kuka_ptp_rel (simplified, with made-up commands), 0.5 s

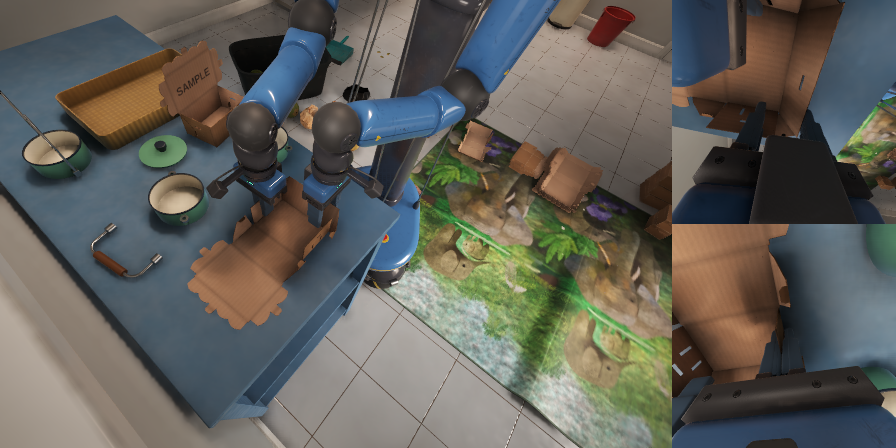R joints -25 23 70 -1 -93 -159, 537 -19 27, 0 0 -100, 7 -100 0, 5. L joints -16 6 98 0 -102 -70, 470 93 53, 3 0 -100, -100 -7 -3, 50. Torso joints 704. Base. Camera 768 309 593, -46 -27 -85, -64 76 10

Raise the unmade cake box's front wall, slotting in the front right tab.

R: PTP_REL {A1 0.03, A2 0.05, A3 -0.11, A4 0.01, A5 0.04, A6 -0.03}
R: GRIP(0.0)
L: PTP_REL {A1 0.19, A2 1.00, A3 -1.39, A4 0.30, A5 -0.62, A6 -0.10}
L: GRIP(10.1)
